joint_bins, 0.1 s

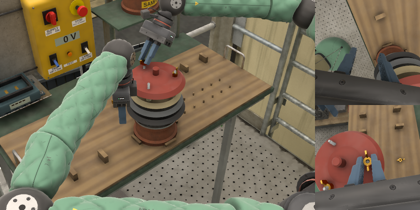R joints 96 29 -85 92 -60 65 -39, 803 90 296, -10 64 -76, 99 15 0, 17. L joints 111 58 -100 118 103 -92 -65, 668 280 254, 0 0 -100, 83 -55 0, 46. Torso joints 526. Base. Camera -57 746 1043, 58 -48 -66, -63 -78 1

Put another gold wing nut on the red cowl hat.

127 128 128 128 128 128 128 0 128 128 128 128 128 128 128 107 128 128 128 128
